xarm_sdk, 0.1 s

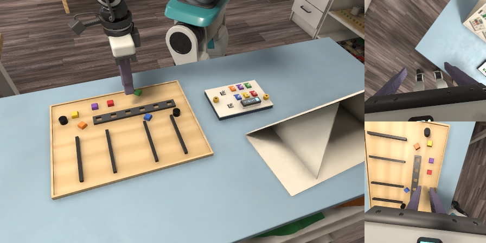R -3 -604 73, 0 0 -100, -69 72 0, 28. L 441 0 234, 0 0 -100, 0 -100 0, 128. Base. Camera 342 -1037 552, -25 60 -76, 91 41 3
right.set_servo_cartesian([-2.7, -604.3, 73.2, 179.8, 0.2, -136.5])
right.set_gripper_position(185)
left.set_servo_cartesian([440.9, -0.3, 233.8, 179.9, 0.0, 0.1])
left.set_gripper_position(850)
base.move(0.0, 0.0, 0.0)

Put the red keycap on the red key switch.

right.set_servo_cartesian([-39.2, -629.4, 67.2, 180.0, -0.3, -136.5])
left.set_servo_cartesian([440.8, -0.3, 233.8, 180.0, 0.0, 0.1])
base.move(0.1, -0.1, 0.0)
